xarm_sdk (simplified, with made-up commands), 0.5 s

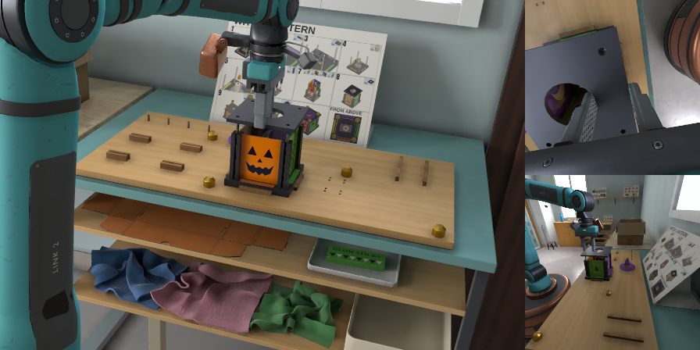R 664 -104 174, -1 0 -100, -100 -6 1, 39. Camera -422 -457 607, 86 27 -44, 33 -94 7
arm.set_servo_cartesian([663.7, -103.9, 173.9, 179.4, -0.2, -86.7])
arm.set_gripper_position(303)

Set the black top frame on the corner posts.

arm.set_servo_cartesian([664.2, -104.1, 163.2, 179.9, -0.4, -86.7])
arm.set_gripper_position(226)
